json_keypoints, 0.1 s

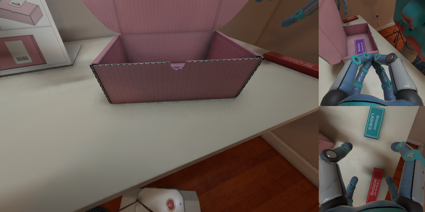R 516 -280 112, 34 30 -89, -2 -94 -33, 96, tips 0 -55 123, 55 0 123, 0 55 123, -55 0 123. L 357 174 179, -16 -90 -41, -74 -16 65, 3, tips 0 8 122, 6 0 123, 0 -8 123, -8 0 121. Base. Head 2 46. Camera 177 -17 139, 68 4 -73, 4 -100 -2
{"right": {"points": [474.6, -316.2, 218.3, 516.8, -224.9, 130.8, 514.8, -334.6, 92.6], "thumb": [0.0, -55.0, 123.3], "index": [54.5, 0.0, 123.2], "middle": [0.0, 54.5, 122.8], "ring": [-54.9, 0.0, 123.0]}, "left": {"points": [375.9, 281.7, 228.6, 348.1, 172.1, 187.0, 365.3, 175.9, 171.9], "thumb": [0.0, 8.4, 122.1], "index": [6.4, 0.0, 123.2], "middle": [0.0, -8.3, 122.8], "ring": [-8.0, 0.0, 121.4]}, "base": [0.0, 0.0, 0.000], "head": [0.039, 0.799]}

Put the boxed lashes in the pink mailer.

{"right": {"points": [518.5, -291.7, 208.3, 570.2, -205.6, 120.6, 557.0, -314.8, 82.8], "thumb": [0.0, -55.2, 122.9], "index": [54.7, 0.0, 122.6], "middle": [0.0, 54.8, 122.8], "ring": [-55.2, 0.0, 123.0]}, "left": {"points": [376.1, 282.3, 228.4, 349.5, 172.9, 185.8, 364.5, 176.2, 172.7], "thumb": [0.0, 6.7, 121.2], "index": [0.5, 0.0, 120.0], "middle": [0.0, -4.7, 121.2], "ring": [-5.5, 0.0, 120.3]}, "base": [0.1, 0.0, 0.000]}
